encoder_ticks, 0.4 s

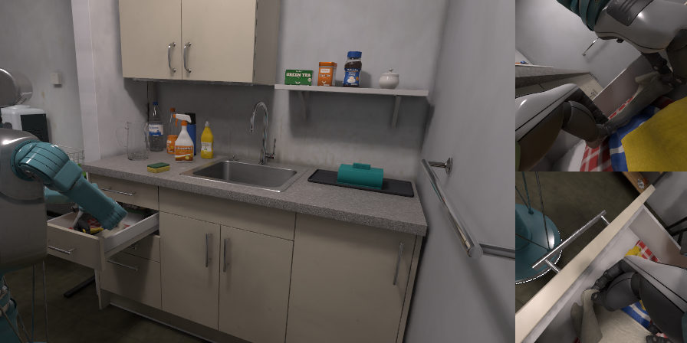R joints 53 6 -69 87 44 -86 -23, 409 14 38, 0 -44 -90, -2 90 -44, 0, tips 16 41 123, 23 53 126, 5 51 123. L joints 50 8 -29 47 92 -70 -95, 551 18 50, 1 -49 -87, -2 87 -49, 2, tips 13 -34 125, 18 -49 125, 4 -51 125. Torso joints 196. Base. Camera -475 -1131 706, 90 37 -25, 39 -92 5
2655,2119,1258,3036,2545,1067,1790,0,16,41,123,23,53,126,5,51,123,2616,2133,1715,2580,3097,1250,971,2,13,-34,125,18,-49,125,4,-51,125,196,0,0,2048

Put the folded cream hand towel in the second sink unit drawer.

2651,2105,1252,3011,2538,1081,1786,0,18,57,116,20,40,120,5,47,122,2621,2130,1721,2547,3105,1244,939,0,17,-59,116,19,-35,119,5,-46,122,196,0,0,2048
